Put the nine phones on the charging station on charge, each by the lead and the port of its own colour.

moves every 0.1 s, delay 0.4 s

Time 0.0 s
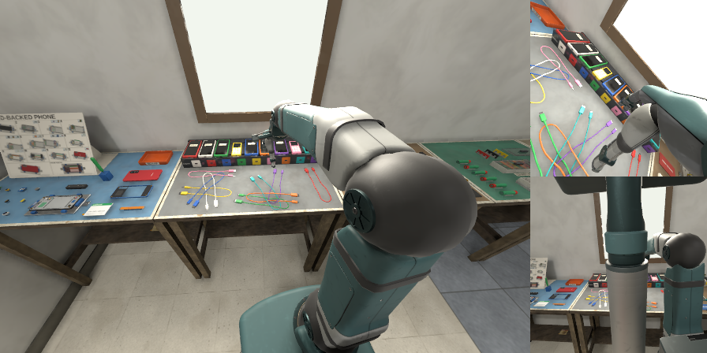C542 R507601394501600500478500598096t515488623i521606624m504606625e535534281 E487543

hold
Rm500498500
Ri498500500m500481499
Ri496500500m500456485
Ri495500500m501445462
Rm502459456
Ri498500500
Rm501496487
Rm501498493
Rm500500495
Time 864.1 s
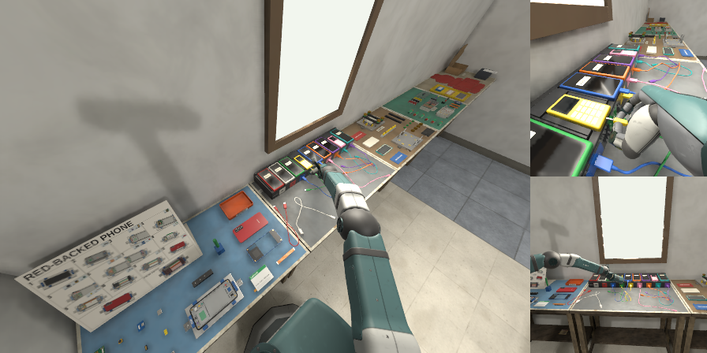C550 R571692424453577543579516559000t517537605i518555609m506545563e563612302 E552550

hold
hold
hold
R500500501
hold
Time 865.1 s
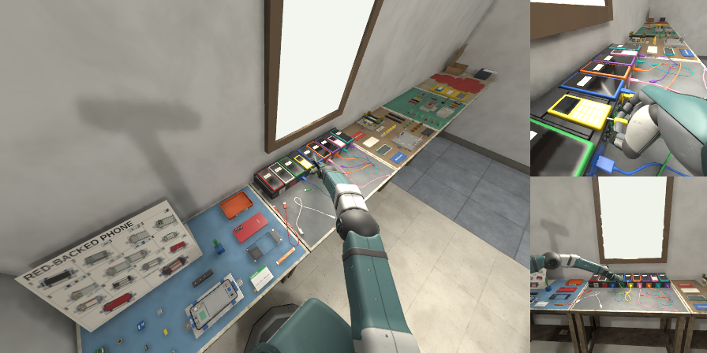C550 R571692424453577543579515559000t516538604i518556609m506545563e563613302 E552550

Rt502511494i502487492
R500500500499500500500t503513493i503485490
R501500498t503509496i502488493
R503500497500501501500t502505499i501492496m500500499
R504500496500501501500i499493496
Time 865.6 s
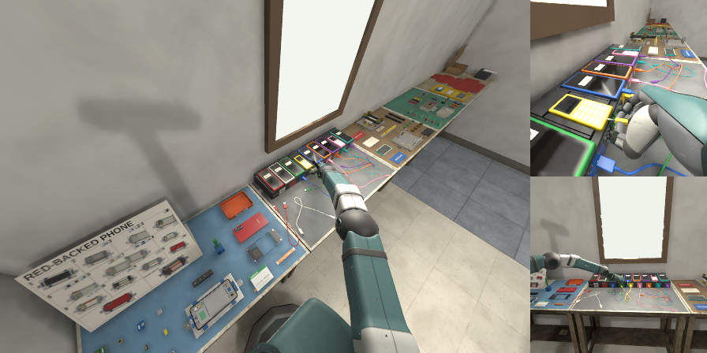C550 R570692424453577543579515560000t515539603i518556609m506545563e563613302 E552550

R503500496t504504500i497492494
R502499497m500500501
R501500499500500500500
hold
hold
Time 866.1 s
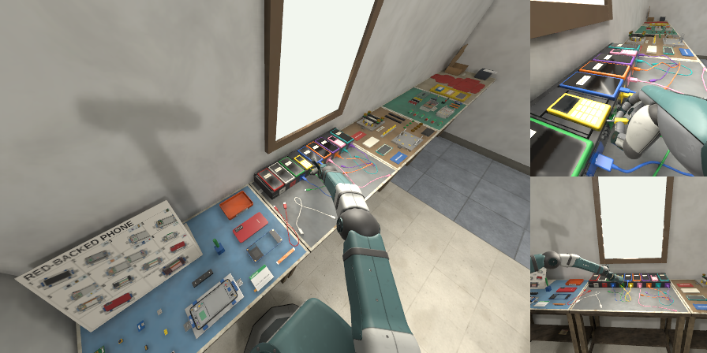C550 R571693423453577543579516559000t515539604i518556610m506545562e563611302 E552550

R501501500499500500500
R501503501498500500500
R502504501497499500500
R501504502
R501502501
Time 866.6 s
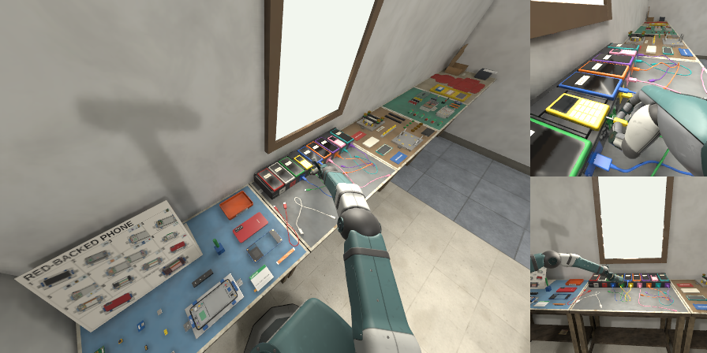C550 R572693423453577542579517559000t517537605i518555609m506545563e564612302 E552550

R501501500499500500500
hold
R500500499500500500500
hold
R500499500
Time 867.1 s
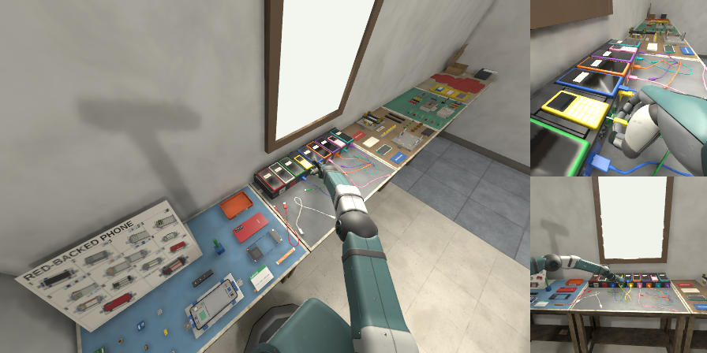C550 R572694423453579539579518558000t517537605i518555609m506545563e564616302 E552550

hold
R500500501
R499500502
R498500502
R498499501
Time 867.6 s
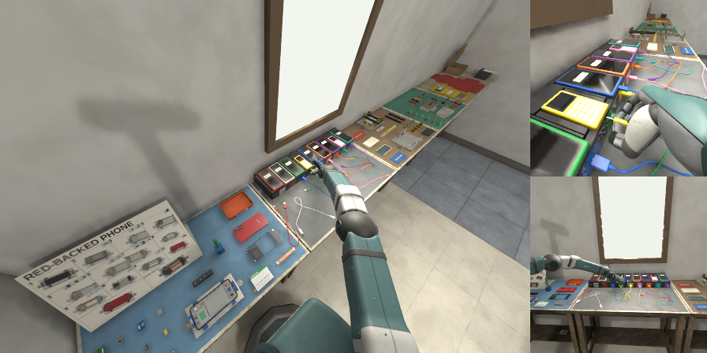C550 R572694423453579540579518559000t517537605i518555609m506545563e564616302 E552550

R499499500500499500500
R499498501t501507497i502492496
R499499501
R499499501
hold
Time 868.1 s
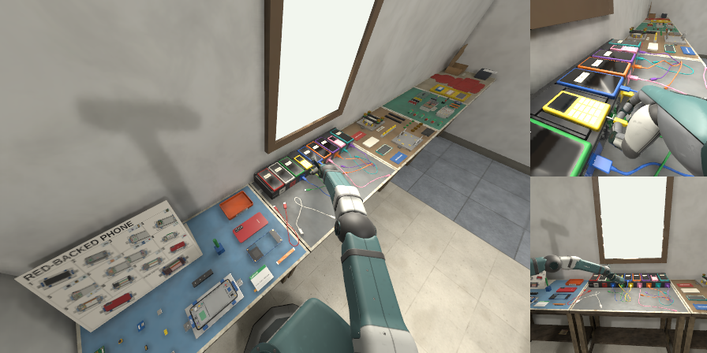C550 R571694424453579539579518559000t517537605i518555609m506545563e564617302 E552550

hold
hold
hold
hold
R499499500
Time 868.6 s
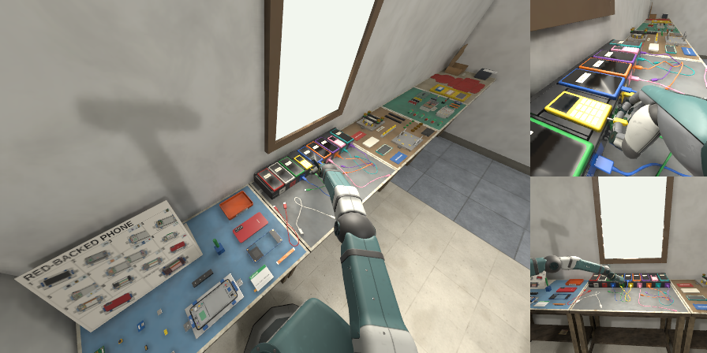C550 R571694424452579539579518559000t516538605i520555610m506545563e563618302 E552550

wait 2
Rt502508496i501491494
Rt502509495i501489493
R500499500t502511494i501487492
R500498499t503513494i501486491
R499497499t503514493i502485490
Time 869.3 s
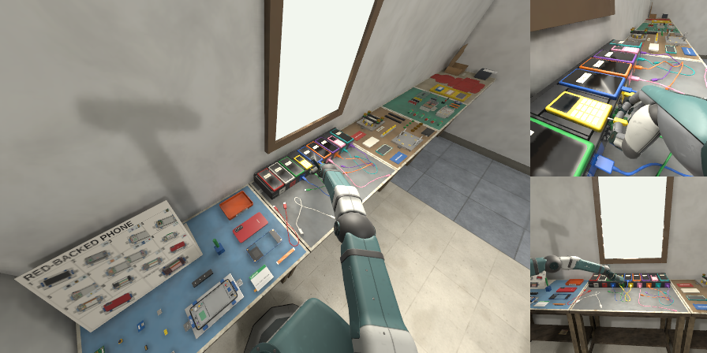C550 R571694424452579539579518559000t517538605i520555609m506545563e563618302 E552550

R499497499501499499500t502510495i501488492m500500499
R499498499t502506498i502492495
R499498500
R498497500t502507497i500490494
Rt502509496i501488493
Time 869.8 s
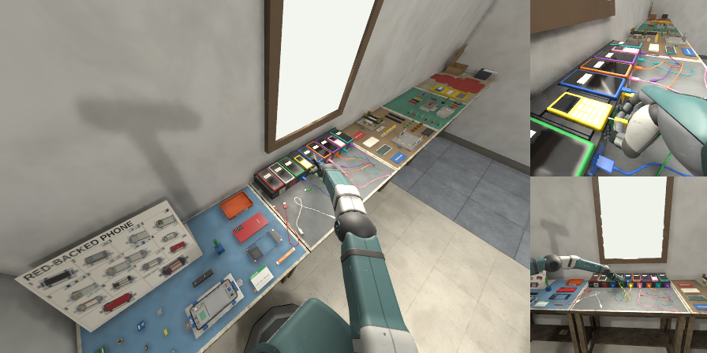C550 R571693424453579540578517560000t517539604i520556610m506545562e563616302 E552550

R498498501t502510494i501486491m500500501
R497499502t502512493i502485490
R498499502t502513493i503484489
Ri504483489
hold
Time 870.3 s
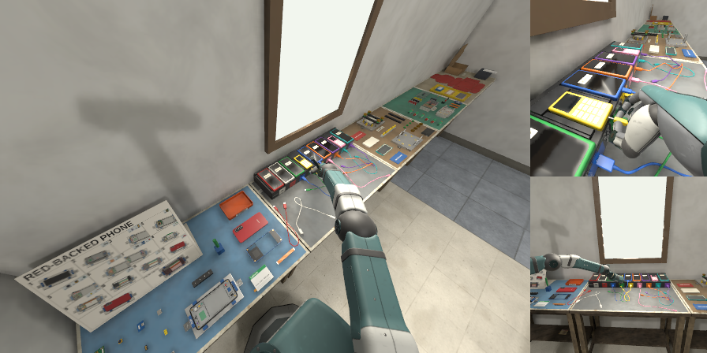C550 R570692424452579540578517560000t517539604i518556609m506545562e563615302 E552550

hold
hold
R499500500
R500500500
R500499499
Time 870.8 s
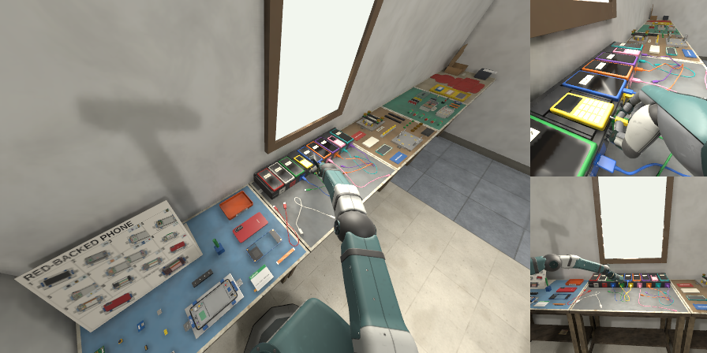C550 R570692425452578540578517560000t517539603i518556609m506545563e563616303 E552550

R501499499
R501499499499500500500
R501500498
Rt502509496i503486491m500500499
Rt502507497i503488492
Rt501504499i502491494
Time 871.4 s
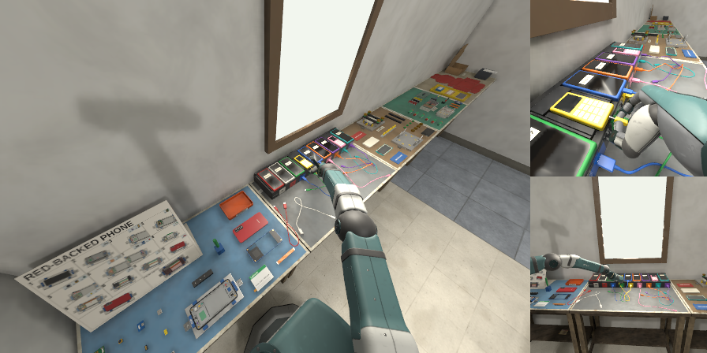C550 R570692424452579539578518560000t517539604i518556609m506545563e563615302 E552550

hold
hold
Rt500505499i502493496
Rt500503499i501494496
Ri501495497m500500501
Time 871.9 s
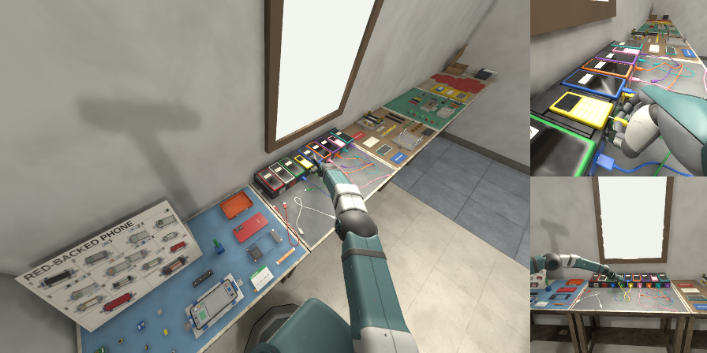C550 R570692424452579539578518560000t518538605i518556609m506545562e563615302 E552550

Rt500502499m500499502
Ri501496497m500499503
Rm500499504
hold
Rm500500502
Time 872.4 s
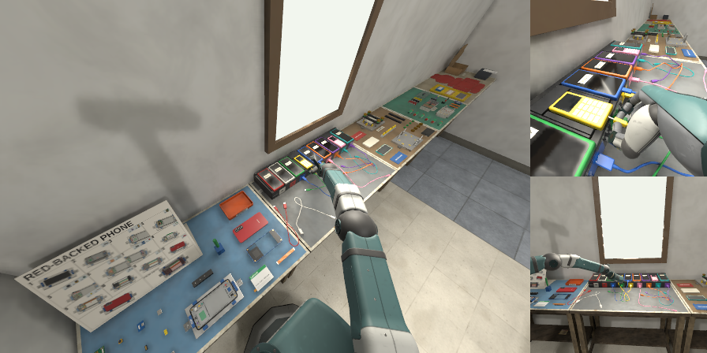C550 R570692424452579539578518560000t517537606i519556609m506545563e563615302 E552550

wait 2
R500500500
R500502500m500500501
R500503500
R500503500501500500500
Rt500503499
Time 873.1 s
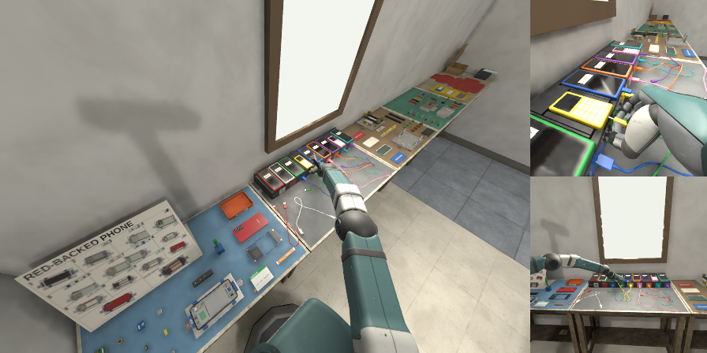C550 R570692424452579539578518560000t517537605i519556609m506544567e563615302 E552550

R500500500
hold
hold
Rt500502500i500497499m500500499
Rt500501500i500499500m500500499
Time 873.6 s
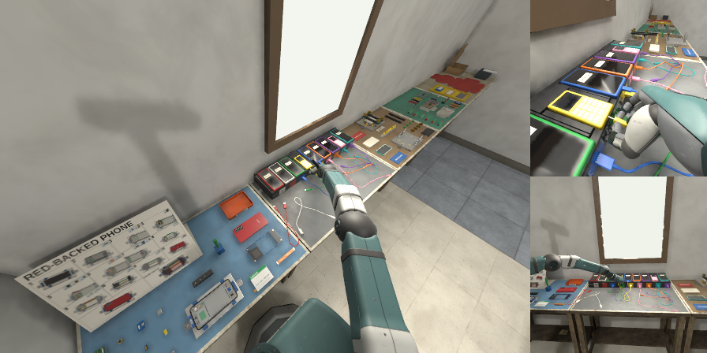C550 R570693424453579540578517560000t517537605i519556609m506544568e563616302 E552550

Rt500499500i500501500m500500501
Rt500496501i500503500m500500501
R500500500t500494501i500506499
Rt500491501i499510498m500500503
Rt500496500i499506499m500500504
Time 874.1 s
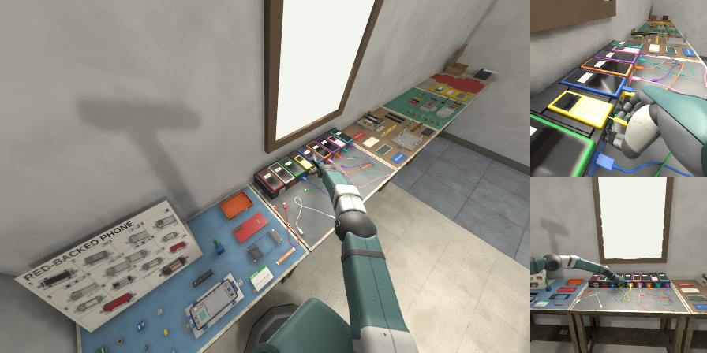C550 R570693424453579540578517560000t517536606i518557610m506544567e563616302 E552550

Rm500500505
hold
R503500498503500499500
R506501495506500498500m500500501
R507501493508499497500
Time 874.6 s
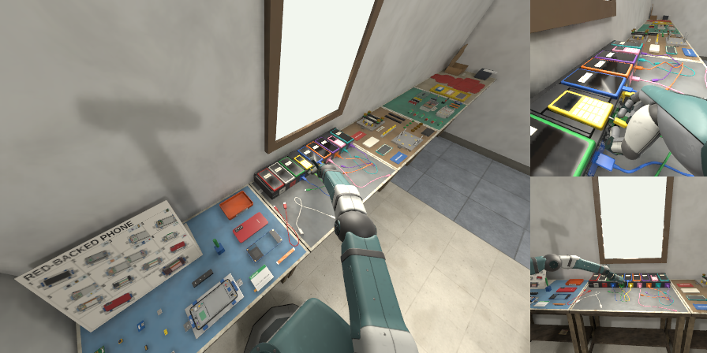C550 R570694424453579540578517560011t517529607i518566608m506544572e563616302 E552550

R507502493508499497500
R507502493507499497500
R506501494506500497500
R504500496504500498500
hold
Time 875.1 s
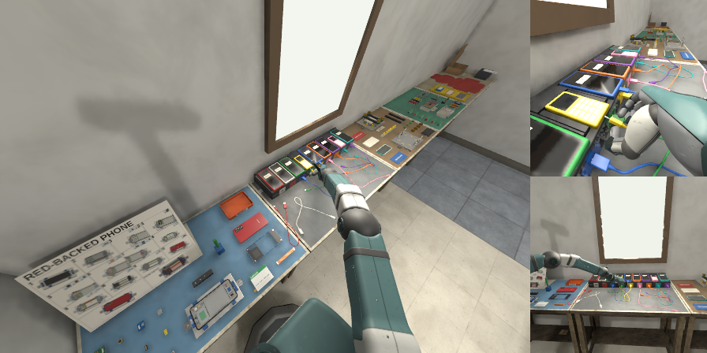C550 R572694422455576546578509562011t517529607i518566608m506544574e564610302 E552550

R500500500
R500500500500500500500
hold
R500503499502499499500
R500505498504499498500t501505500i501494500
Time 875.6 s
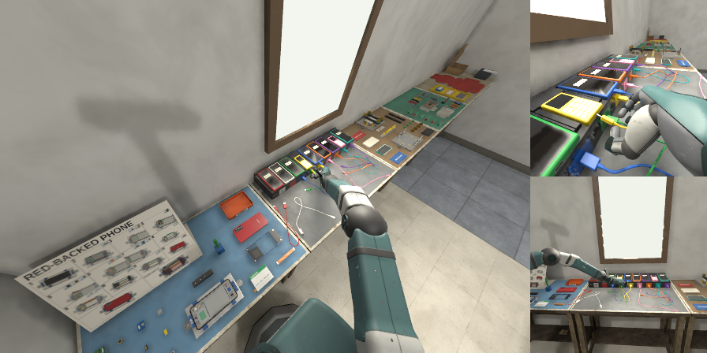C550 R575694421457574551578502563011t517529607i518566608m506544574e565607302 E552550

R500505498
Ri500494500
Rt500502500i500494500
hold
Rt500501500
Rt500502500
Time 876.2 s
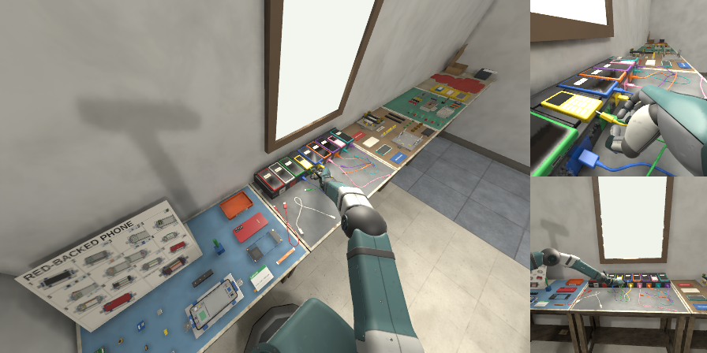C550 R575696420458573553577499563005t518533607i518561608m506544574e565608302 E552550

Rt500503500
Rt500499499i500499499
Rt500501498i501497498m500500499
Rt500499500i500499500m500500501
Rt500502499i500498499m499500500
Rt500504499i500497498m500500498
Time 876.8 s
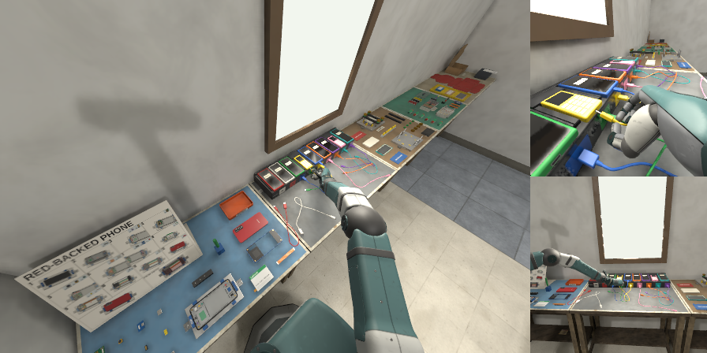C550 R575696420458573553577499563000t518536607i519556608m506544574e565608302 E552550

Rt500502500i500502500m500500501
Rt500501501m500500501
hold
R500499500t500500501
R500497500
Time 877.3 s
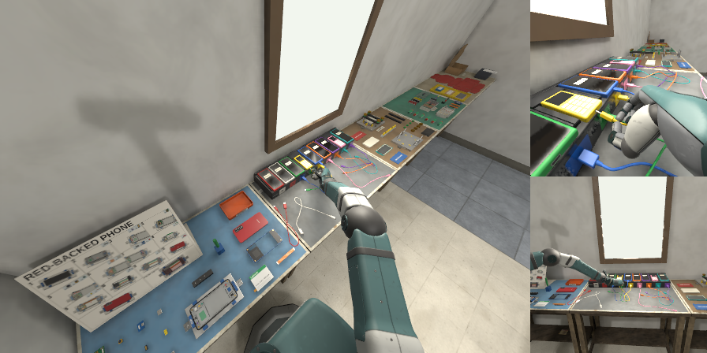C550 R575696420458573553577499563000t518538605i519555607m506544574e565608302 E552550

R500496500
R500496500
R500496500501500500500
R500496500
R501496499
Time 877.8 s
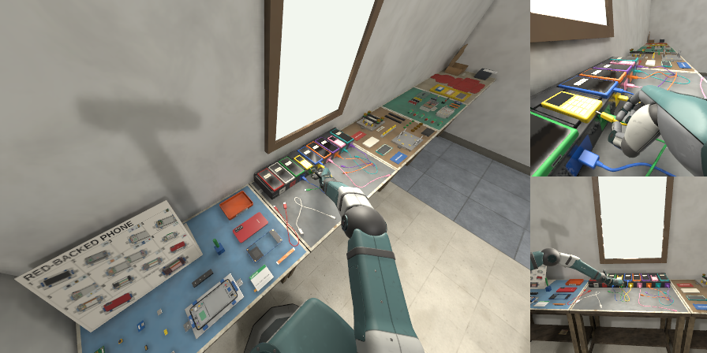C550 R575695420458573553577499563000t518538607i519556608m506544574e565607302 E552550

R501496499
R500496500
R499496500
R500497500
hold
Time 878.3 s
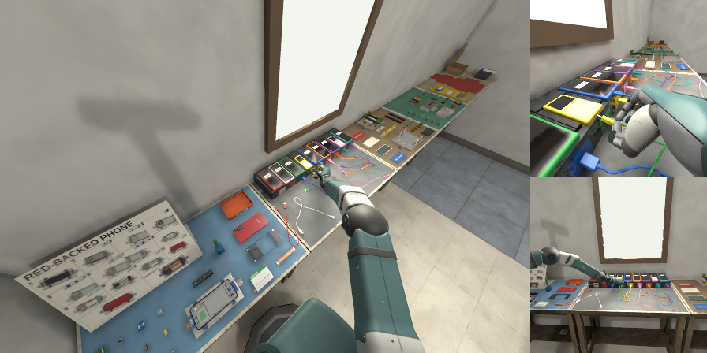C550 R575693420458573554578498563000t518538607i519556608m506544574e565605301 E552550

hold
hold
Rt500495500i499505500
hold
hold
hold
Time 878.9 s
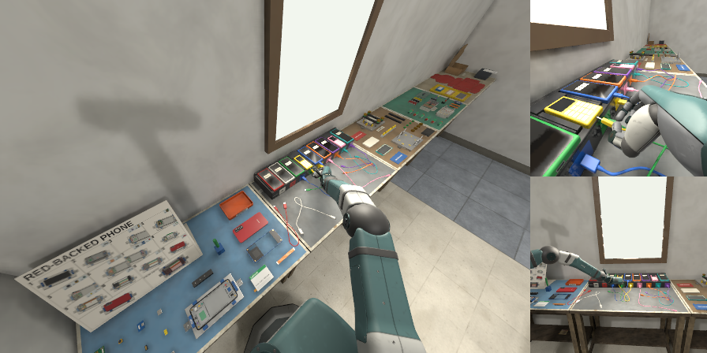C550 R575692420458573554578498563000t518538607i519556608m506544574e565605301 E552550

R500500500
R500503500
R499507500
R499508501
R500508501499500500500
R500505500
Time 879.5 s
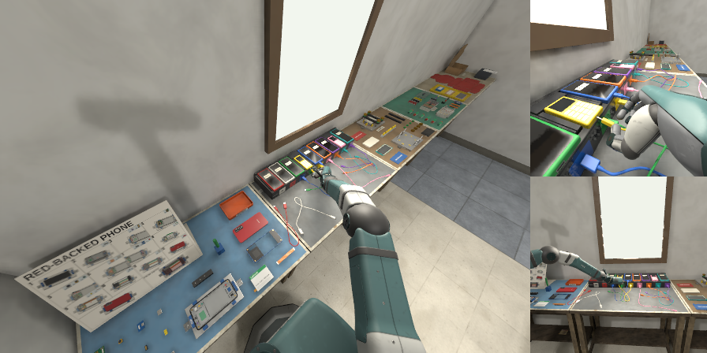C550 R575692420458573554578498563005t518533607i518561608m506544574e565605301 E552550

hold
hold
Rt500505500i501495500
hold
Ri501495500
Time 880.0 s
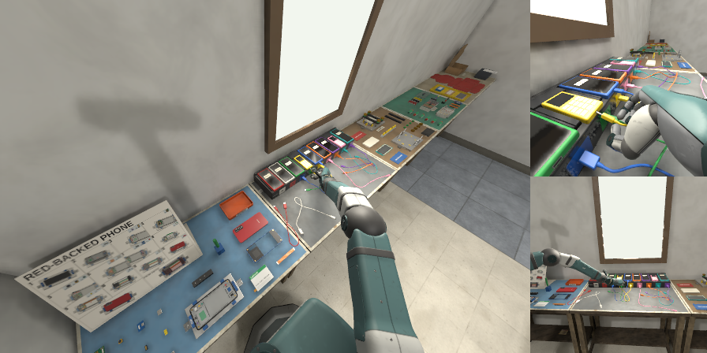C550 R574695421458573553577499563005t518533607i518561608m506544574e565608302 E552550

Ri500495500
Ri500495500
Rt500501500i501495500
Rt500503500i501495499
Rt500505499i501495498
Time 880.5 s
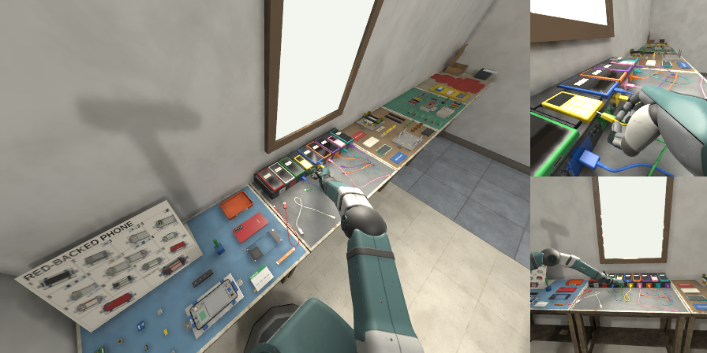C550 R574695421458573553577499563000t518538607i519555608m506544574e565608302 E552550

hold
Rt500502498i500498498
Rt500503497i500496497m500500498
Rt500503498i500496498m500500497
Rm500500497
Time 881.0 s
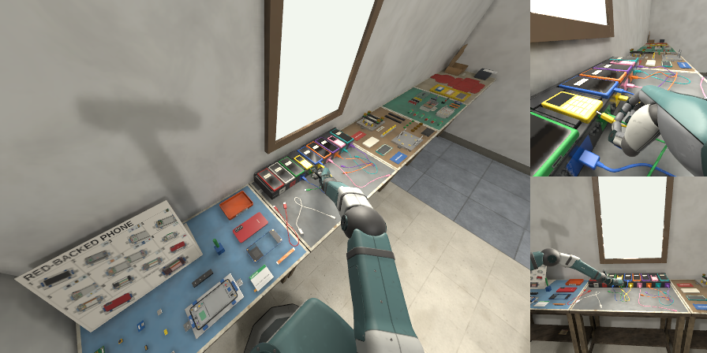C550 R574695420458573553577499563000t518539607i520552608m506544574e565608302 E552550

Rm500500497
Rm500500497
hold
hold
R500498500m500500499
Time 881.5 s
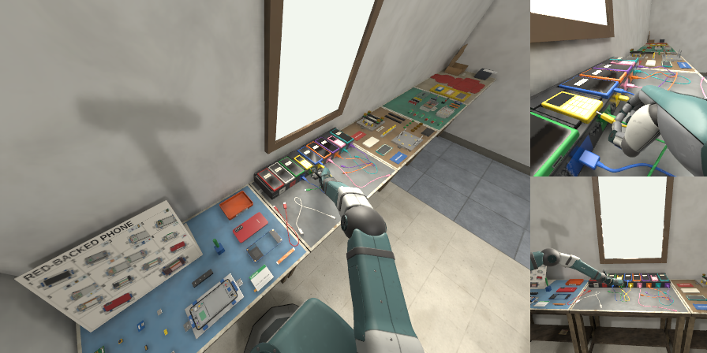C550 R574695420458573553577499563000t518538607i519551608m506544569e565608302 E552550

R501496499
R501495499
R501495500
R500496500
R500496500501500500500
R500495500
R500496500
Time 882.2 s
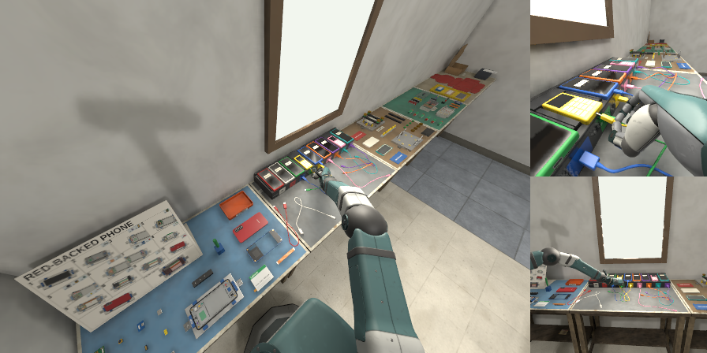C550 R575694420458573553577499563000t518539607i519551608m506544568e565606302 E552550

R500497500
hold
hold
hold
R500499500
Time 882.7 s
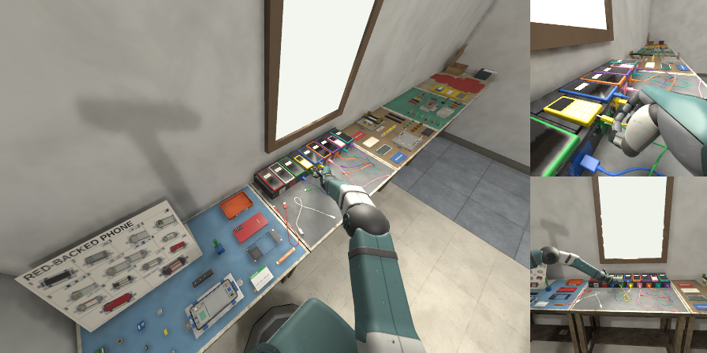C550 R575692420458573554578498563000t518539607i519552609m506544568e565605301 E552550

R501498500
R501497500499500499500
R501497499
hold
R500500499500500500500
R500500500
hold
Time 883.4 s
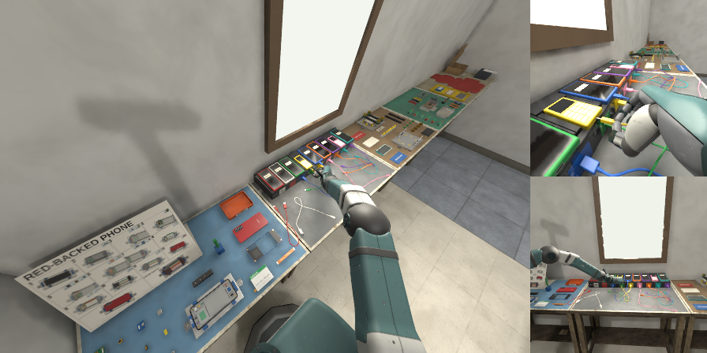C550 R575691420458573553577498563000t518539607i519552609m506544568e565604301 E552550

hold
R499500501
R498500502
R498500502
R497500503i501496497
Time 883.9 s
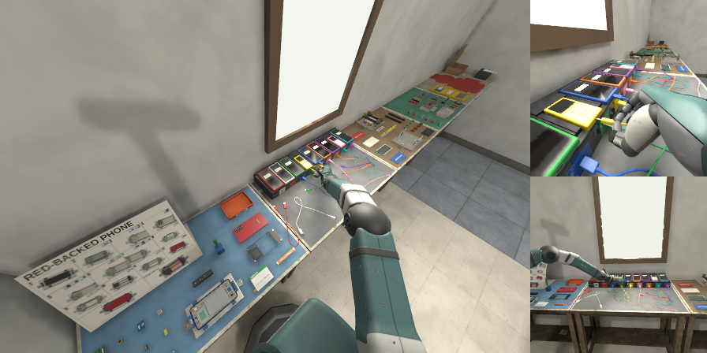C550 R575691420458574553577498563000t518539607i519552609m506544568e565604301 E552550

R497500503501500501500t500504498m500500499
R497500503i501495497m500500498
Rt500505498m500500497
Rt500505497i501494496
Rt500506497m500501498
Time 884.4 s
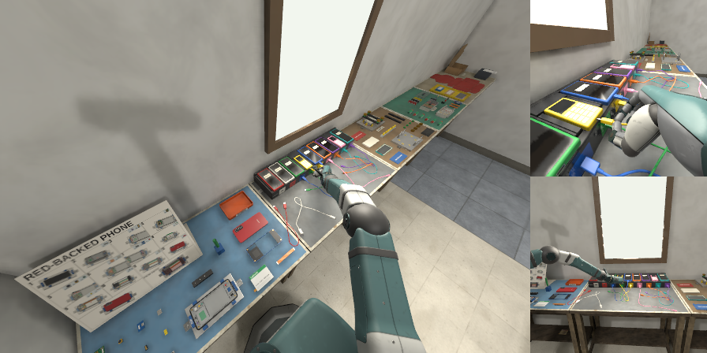C550 R574691421458573554577498563000t518539607i519552609m506544568e565605301 E552550

Rm500501498
Rt500506497i501493496
R498500502t501509495i502491494
R497500503i502490494m500500499
R497500504499499499500t501508496
R496501504
R496501505
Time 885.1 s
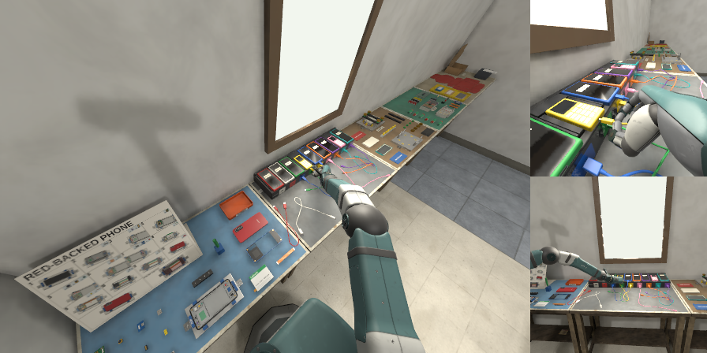C550 R574691422457573554577498563000t518539606i519552608m506545564e564606302 E552550

R495500505
hold
hold
hold
R499499501
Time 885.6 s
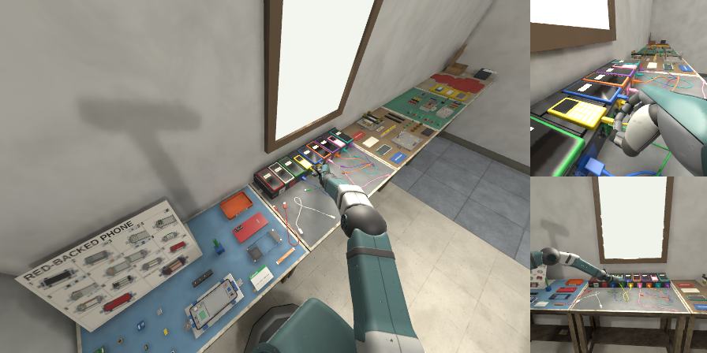C550 R573691423457573553577499564000t517540606i520550607m506545563e564607302 E552550

R501499500
hold
R500500500
hold
hold
Ri501492495
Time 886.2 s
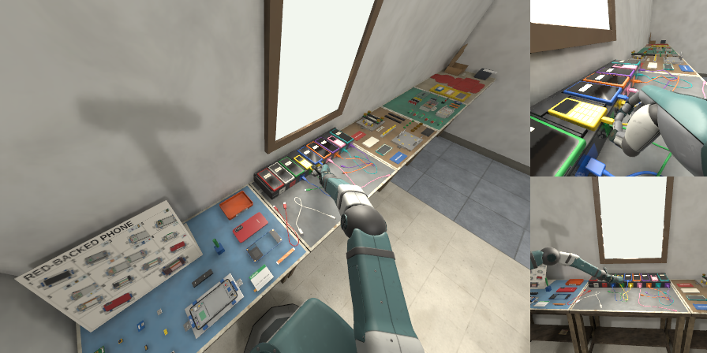C550 R573691422457573553577498564000t517540606i520550607m506545563e564606302 E552550

Rt501504497i500497497m500500502
Rt501496499i499506499m500499506
Rt500491500i498513500m500497509
Rt500490502i498513501m500499508
Rt499493501i498512501
Rt500497500i499504500m500500502
Rt500499500i500501500m500501502
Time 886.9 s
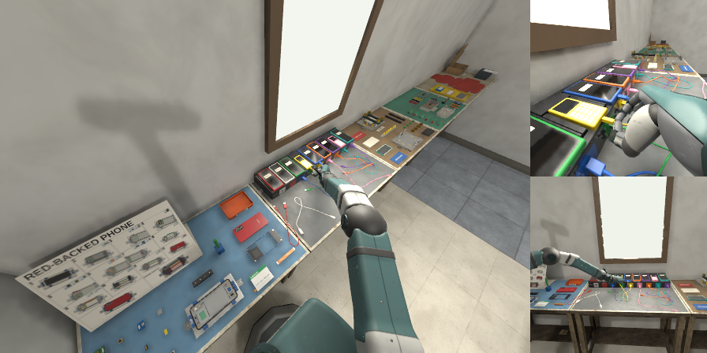C550 R573691422457573553577498564000t518538605i519553606m507544567e564606302 E552550

R501499499i500498500
R504496495501501500500
R508492490
R510489486500502500500
R510486483500502500500t499494500i499506500
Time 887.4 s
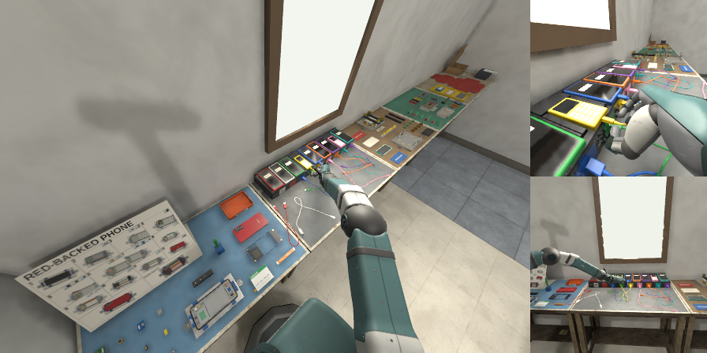C550 R573691422457573553577498564010t517530606i517566608m507543574e564606302 E552550

R505487475501502501500t499493500i499507500
R498489466502502502500
R491495459502501502500
R485500457503501502500
R482503457503500503500
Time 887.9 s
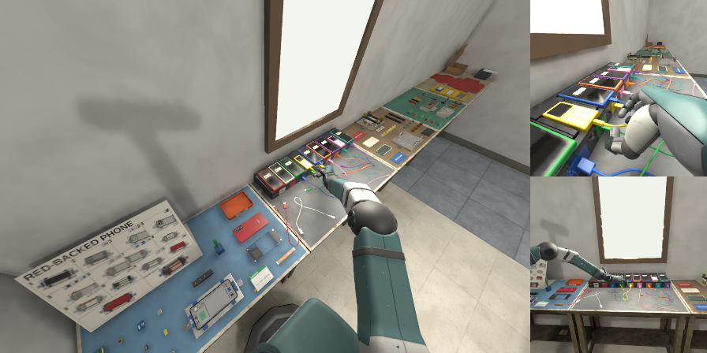C550 R578686416459573555579498562014t517527607i517567608m507544574e566594299 E552550

R482504460503500503500
R487502474502500502500
hold
hold
R499501501
